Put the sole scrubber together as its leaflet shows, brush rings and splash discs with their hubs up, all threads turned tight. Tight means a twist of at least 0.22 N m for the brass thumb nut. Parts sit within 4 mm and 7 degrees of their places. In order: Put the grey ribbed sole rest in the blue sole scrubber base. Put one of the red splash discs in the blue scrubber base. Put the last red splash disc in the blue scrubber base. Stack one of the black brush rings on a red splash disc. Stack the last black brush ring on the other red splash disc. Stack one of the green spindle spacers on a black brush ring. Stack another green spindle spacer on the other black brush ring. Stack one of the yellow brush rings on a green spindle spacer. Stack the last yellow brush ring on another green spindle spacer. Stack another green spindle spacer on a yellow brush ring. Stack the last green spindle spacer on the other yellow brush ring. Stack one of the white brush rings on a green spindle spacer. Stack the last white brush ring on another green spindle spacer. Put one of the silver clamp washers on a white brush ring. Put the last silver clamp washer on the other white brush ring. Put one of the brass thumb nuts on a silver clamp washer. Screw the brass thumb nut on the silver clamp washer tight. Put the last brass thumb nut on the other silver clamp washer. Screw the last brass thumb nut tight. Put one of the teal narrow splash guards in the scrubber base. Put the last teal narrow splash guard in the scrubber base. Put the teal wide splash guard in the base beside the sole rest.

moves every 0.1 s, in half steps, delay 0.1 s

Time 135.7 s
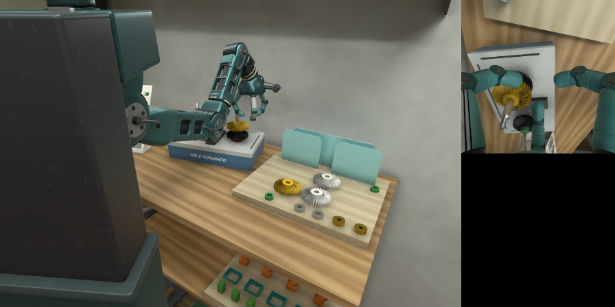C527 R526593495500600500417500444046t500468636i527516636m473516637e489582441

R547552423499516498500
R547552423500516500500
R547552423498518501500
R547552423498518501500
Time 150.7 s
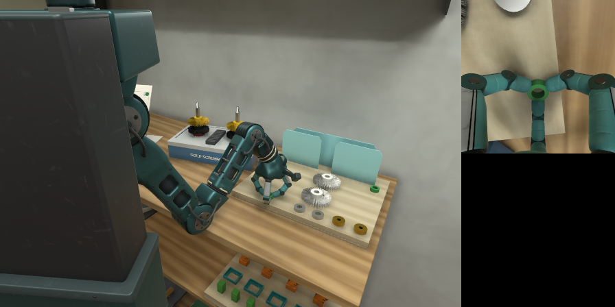C527 R536636437500600500403500476022t500481635i516510636m483510636e480620399

R493458511500498500500t500506497
R480450533500492500500m511494493
R464450557501486502500
R455452573501482502500
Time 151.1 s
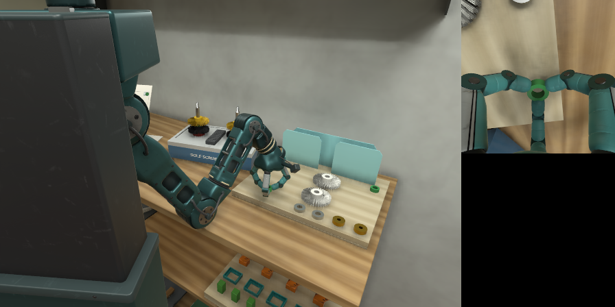C527 R533628442500600500404501472022t500481635i516510636m483510636e483616406

R451458579500480500500i489494493
R450462583500478500500
R450462583501478502500
R448464581501480502500
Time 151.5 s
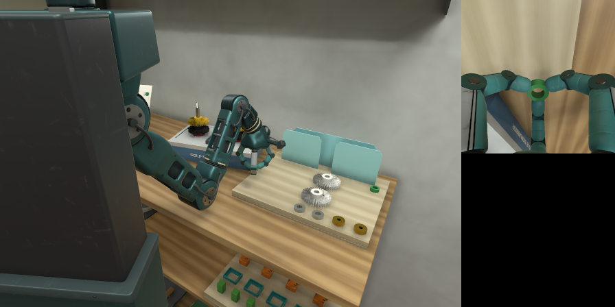C527 R522618460500600500410500457022t500481635i517510636m483510636e481610419

R448464581501480502500
R450464583501480502500
R450464583503480500500
R450460580503480500500
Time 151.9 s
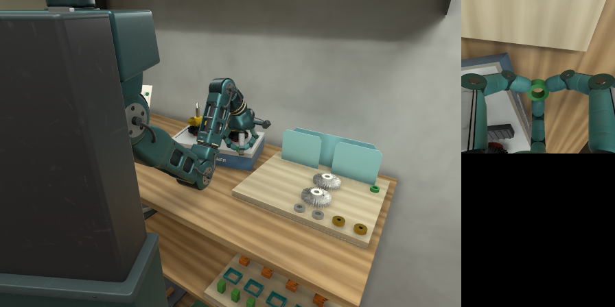C527 R511610478499600501417500444022t500481635i517510636m483510636e477602431

R450454577503478500500
R452450576503478500500t500505497i489494493m511494493
R450448574502480499500i489494493m511494493
R450446574502480499500i489494493m511494493
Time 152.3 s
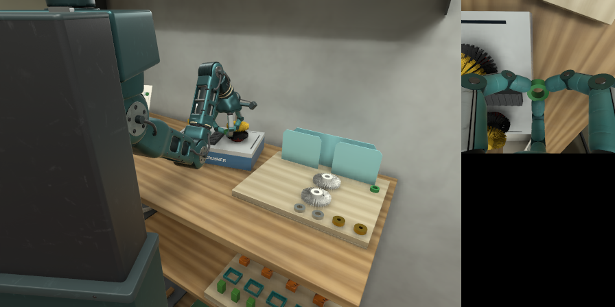C527 R500600495499600502427501431022t500481635i516510636m483510636e473590442

R450446574503478500500i489494493m511494493
R449448573500478500500
R446452572500480500500
R443458575502480499500
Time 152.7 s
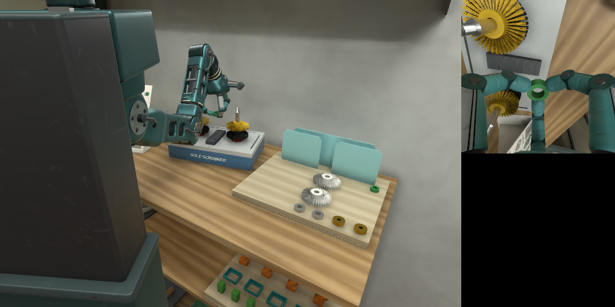C527 R489589512500600501439500420022t500481635i516510636m483510636e467575452

R442468576502480499500
R440478575500478500500
R443490572500478500500
R457502558500484500500
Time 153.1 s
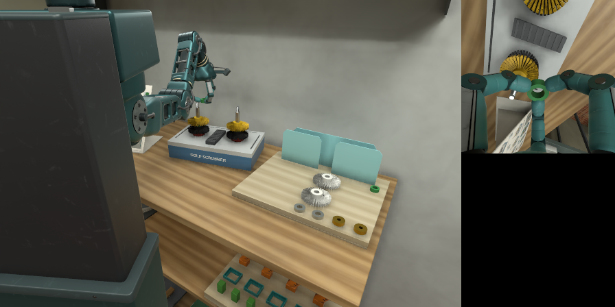C527 R476582528500600499453499412022t500481635i516510636m483510636e460557458

R473510539503490500500
R489508520
R498504507503498500500
hold
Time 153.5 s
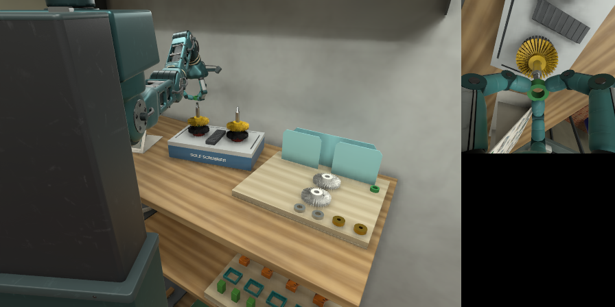C527 R470584536500600500459500409022t500481635i516510636m483510636e458551459

hold
hold
hold
R502500499
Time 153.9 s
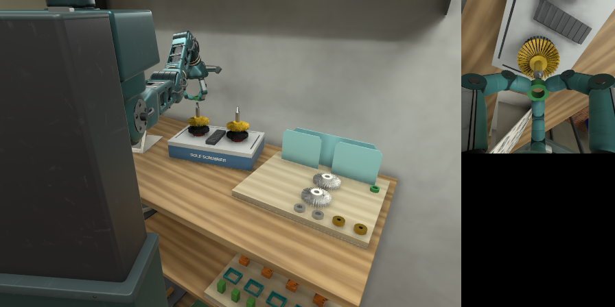C527 R471584536500600500460500409022t500481635i516510636m483510636e458552459

R500500497i488495492m511495493
Ri488495492m511495493
Ri488495492m511495493
Ri488495492m511495493
Ri488495492m512495493
R503506500i488495492m512495493
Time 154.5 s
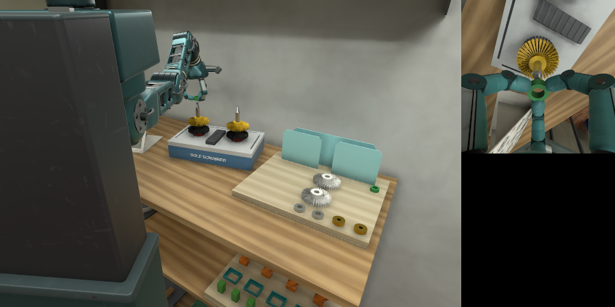C527 R471584535500600500459500409022t500481635i516510636m483510636e458553459

R504520502i488495492m512495493
R504534502i488495492m512495493
R501540502i488495492m512495493
R500544500i488495492m512495493
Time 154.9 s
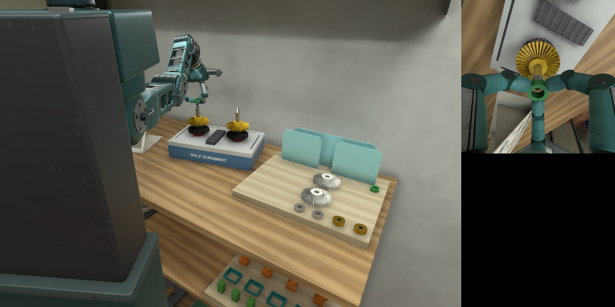C527 R471589536500600500459500409022t500481635i516510636m483510636e458557458

R500550500i488495492m512495493
R502554499i488495493m512495494
R503548500i488495492m512495493
R503530500t500503499i494497497m506497497
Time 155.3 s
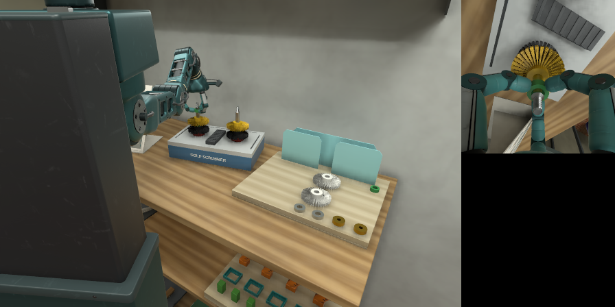C527 R471600536500600500460500409022t500481635i516509635m483510636e458564457

Rt500499500i499500500m501500500
R502502499i501500500m499500500
Rt500498500i501501500m499501500
Rt500498499i502501499m499501499
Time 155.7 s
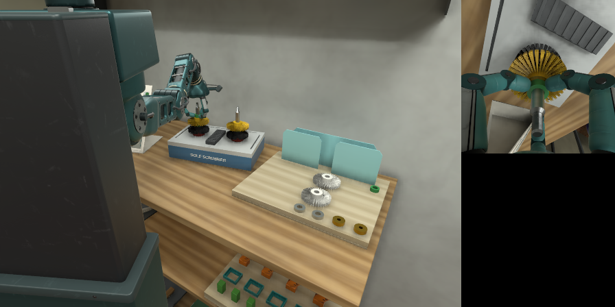C527 R471602536500600500460500409025t500480635i517510636m481511636e458565457

Rt500497500i502501500m498501499
Rt500495500i505503500m496502499
Rt500495501i505503501m495503500
Rm497502501
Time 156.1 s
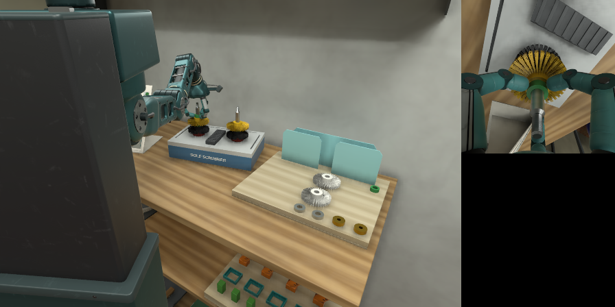C527 R471603535500600500459500409032t500476635i520512636m478513635e458565456

Rt500498502
Rt500499501
Rm501500500
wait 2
R500476500
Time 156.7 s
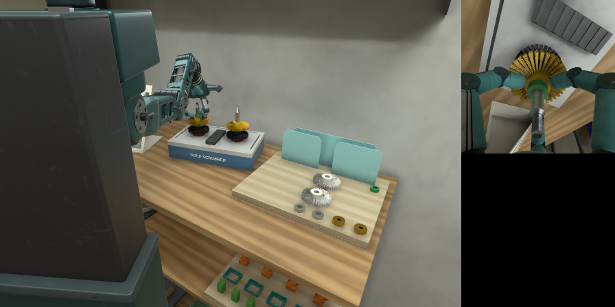C527 R471603536500600500459500409038t500473636i523513636m476514636e458565457

R500450500
R500426500
R502414499
R510424494500502500500
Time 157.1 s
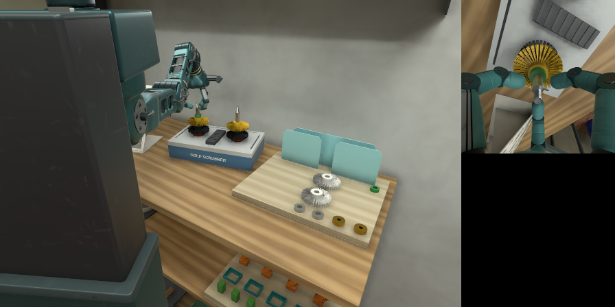C527 R471588536500600500459500409038t500473636i523513636m476514636e459555458

R524446485499504498500t500497500i503502500m498501500
R552468471499510498500t500493504i508504505m493504505
R580482461502514499500t500490508i510506508m491505508
R597498462502516499500
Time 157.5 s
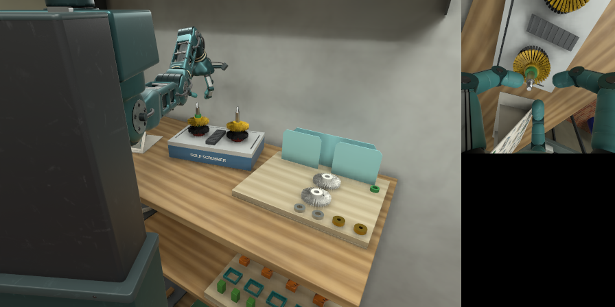C527 R482579530501600501453501412051t500466640i529517640m471517640e464556458

R602508468500516497500t500495505i504502504
R600518472500518497500
R596528473500518497500t500497502
R586540465502518496500t500499500
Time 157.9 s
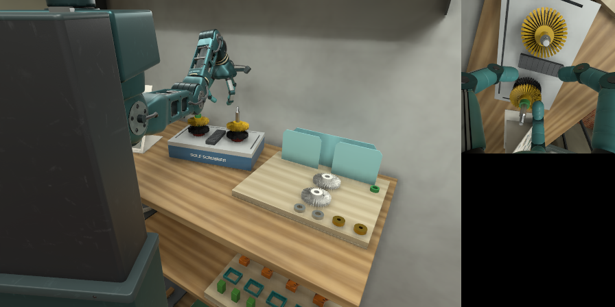C527 R504583523503600501442503419060t500461645i533519644m467519644e476560454

R572552452502518496500t500501499
R551556433502518496500t500501499
R534554420502518496500
R532548412503518497500
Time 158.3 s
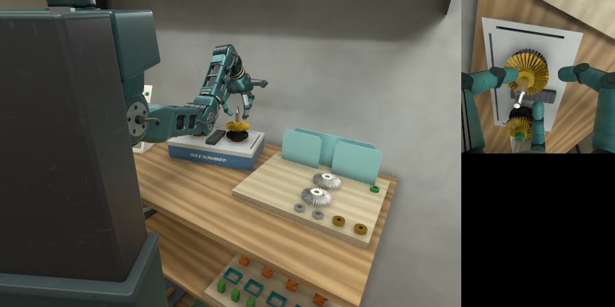C527 R516595509506600503431506427060t500462645i533519644m467519644e481578446

R539538411502520499500
R553526415502522499500
R566516420502522499500
R573514422502522499500
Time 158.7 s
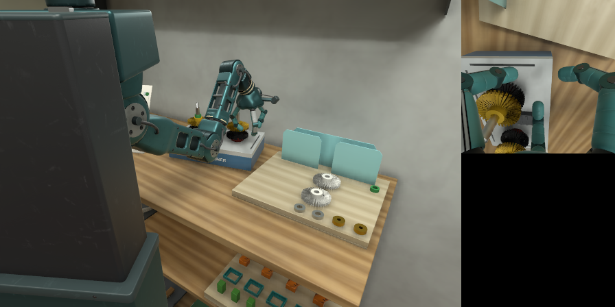C527 R528601490508600505421509440060t500461645i533519644m467519644e486591436

R573512422502522499500
R569512420502522499500
R569512420502522499500
R569510420503520497500
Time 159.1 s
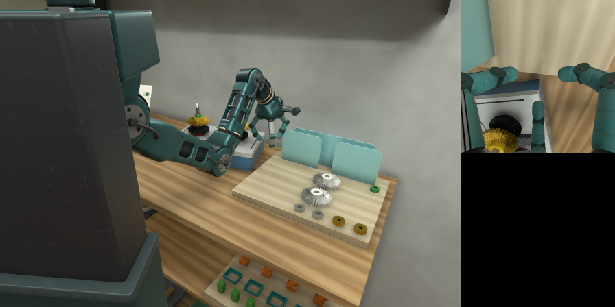C527 R543604473510599505412511454060t500461645i533519644m467519644e494596426

R569510420503520497500
R568510423502520499500
R562508428502516499500
R548506443500512497500
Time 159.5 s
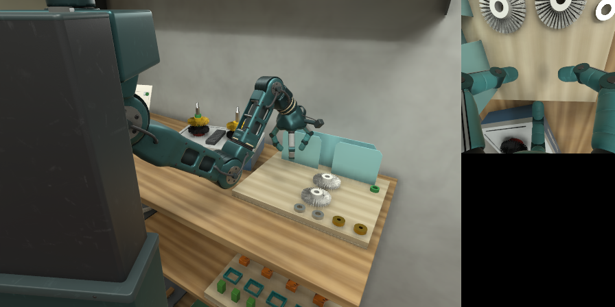C527 R558606456511599506406513467060t500461645i533519644m467519644e501599417

R533504461500508497500
R516502481
hold
R500500500
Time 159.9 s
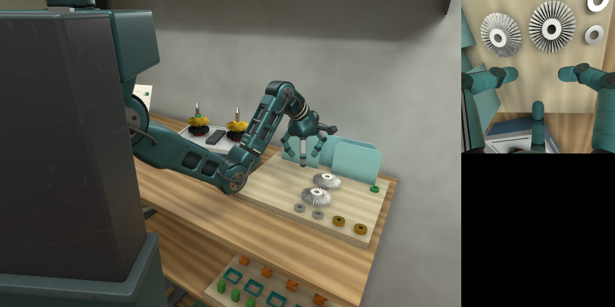C527 R563606450513599506405514470060t500461645i533519644m467519644e502599414

hold
B500500501
B499500506
B499500515
B498500525
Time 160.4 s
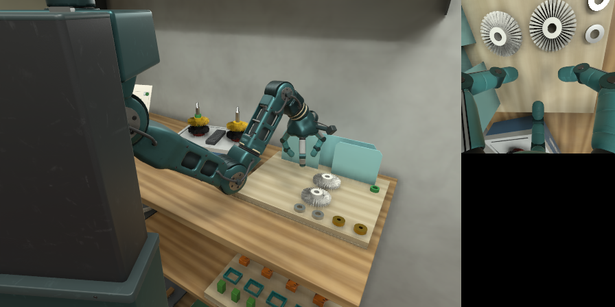C527 R561606452513599506406514469060t500461645i533519644m467519644e501599414

R497500503 B497500535
B495500545
B495500554
B494500561
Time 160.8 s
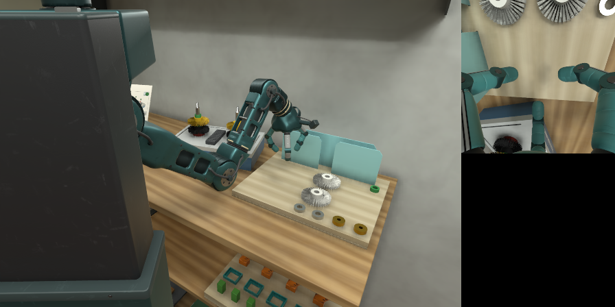C527 R547607464512599508411514457060t500461645i533519644m467519644e493599419

R498498501 B493500566
B493500571
B493500576
R498500501 B492499579
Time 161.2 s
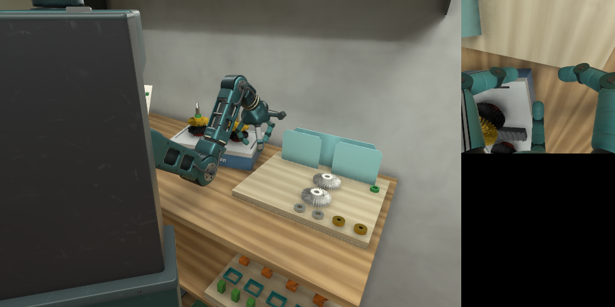C527 R521606480510599510422514438060t500461645i533519644m467519644e478599424

B492499579
B493499578
B493499577
B493499574
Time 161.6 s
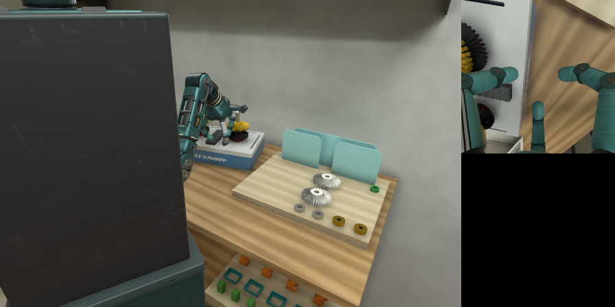C527 R488606490507599512439514422060t500461645i533519644m467519644e460599426

B493500568
B494500562
R502500500 B494500556
R502500500 B495500548
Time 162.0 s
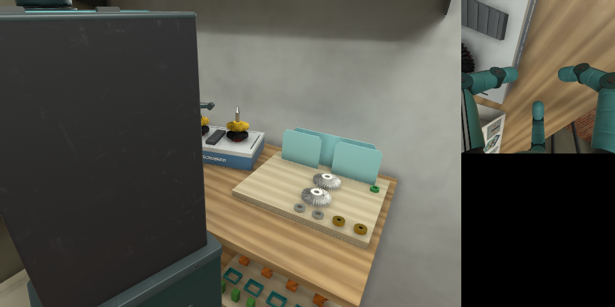C527 R461606492505599513456514411060t500461645i533519644m467519644e446599424

B496500539
R502500500 B497500529
B498500518
R502500500 B499500508
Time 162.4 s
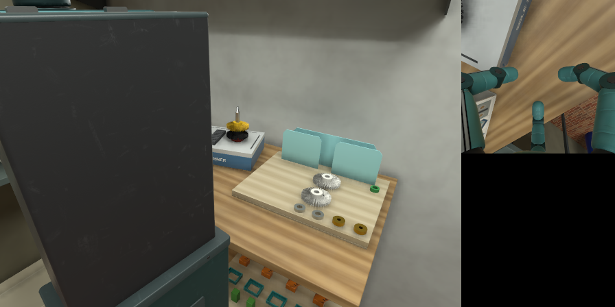C527 R448606491504599514464514408060t500461645i533519644m467519644e439599422

R502500500 B496500502
B489500499
B479500499
B469500499
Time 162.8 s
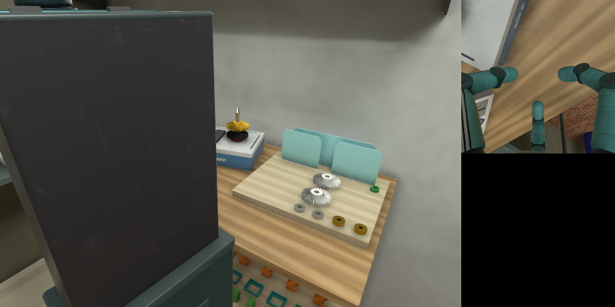C527 R451607489504599513464514408060t500461645i533519644m467519644e443599418

B460500500
B452500500
B445500500
B440500500
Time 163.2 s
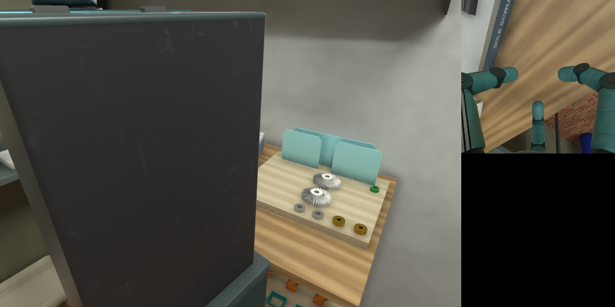C527 R466607474504599513464514408060t500461645i533519644m467519644e458599404

B437500500
B434500499
B433500499
B433500499
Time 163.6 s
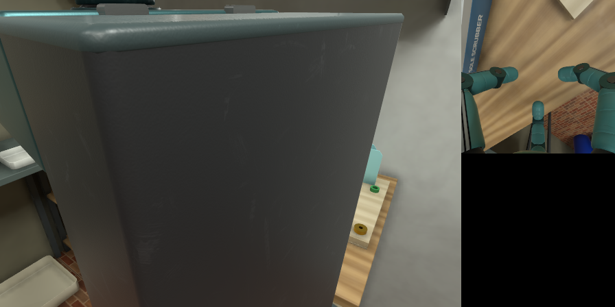C527 R488606454503599514464514408060t500461645i533519644m467519644e479599384

B435500499
B438500499
B443500500
B449500500
